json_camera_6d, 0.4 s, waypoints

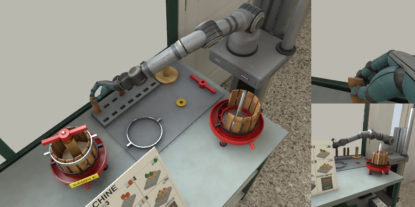R -256 -17 1168, -57 81 14, -69 -56 46, 1, tips 13 32 104, 20 46 105, 6 46 106. Base. Camera 1024, -6 -59 -80
{"arm": {"position": [-0.256, -0.017, 1.168], "rotation": [-0.453, -0.171, -0.875, -0.685, -0.561, 0.464], "gripper": 0.001, "thumb": [0.013, 0.032, 0.104], "index": [0.020, 0.046, 0.105], "middle": [0.006, 0.046, 0.106]}, "base": [0.000, 0.000, 0.000]}

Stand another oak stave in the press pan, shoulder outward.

{"arm": {"position": [-0.256, -0.051, 1.125], "rotation": [-0.452, -0.167, -0.876, -0.691, -0.556, 0.462], "gripper": 0.000, "thumb": [0.014, 0.045, 0.100], "index": [0.019, 0.042, 0.104], "middle": [0.005, 0.040, 0.102]}, "base": [0.000, 0.000, 0.000]}
